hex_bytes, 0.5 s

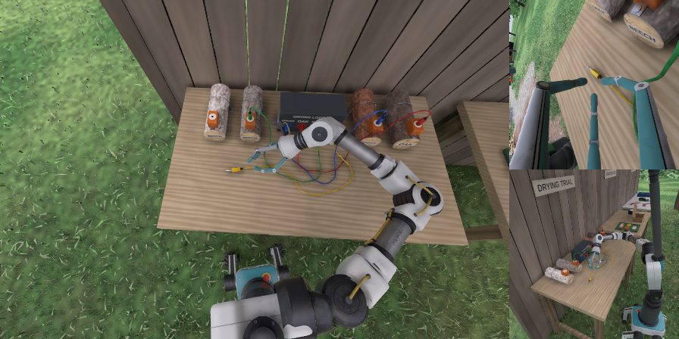R -7 766 326, -75 66 -8, 65 76 8, 32, tips 0 -22 200, 19 11 199, -19 11 199. Base. Camera 846, 0 93 36, 100 0 0

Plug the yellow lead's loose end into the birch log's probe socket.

80986086E83681481CD19800800800800800800800800800800800800
